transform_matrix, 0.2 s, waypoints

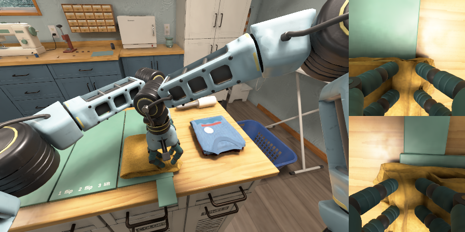R 406 -85 879, -1 -10 -99, 6 99 -11, 18, tips 18 -17 131, 19 17 131, -19 17 132, -19 -17 131. L 511 -95 878, -1 -10 -100, -5 -99 10, 18, tips 18 17 131, 19 -17 132, -19 -17 131, -19 16 131. Base. Camera 137 -27 1254, 76 -24 -60, -30 -95 0
right matrix: -0.998 0.058 -0.011 0.406 0.059 0.993 -0.105 -0.085 0.005 -0.105 -0.994 0.879; gripper: 0.018; thumb: 0.018 -0.017 0.131; index: 0.019 0.017 0.131; middle: -0.019 0.017 0.132; ring: -0.019 -0.017 0.131
left matrix: 0.999 -0.048 -0.011 0.511 -0.049 -0.994 -0.099 -0.095 -0.006 0.099 -0.995 0.878; gripper: 0.018; thumb: 0.018 0.017 0.131; index: 0.019 -0.017 0.132; middle: -0.019 -0.017 0.131; ring: -0.019 0.016 0.131
base: 0.000 0.000 0.000

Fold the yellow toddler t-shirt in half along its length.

right matrix: -0.998 0.058 -0.011 0.406 0.059 0.993 -0.105 -0.085 0.005 -0.106 -0.994 0.886; index: 0.019 0.016 0.131; middle: -0.019 0.017 0.131; ring: -0.019 -0.018 0.131
left matrix: 0.999 -0.049 -0.011 0.511 -0.049 -0.994 -0.099 -0.096 -0.006 0.100 -0.995 0.885; index: 0.019 -0.017 0.131; ring: -0.019 0.017 0.131
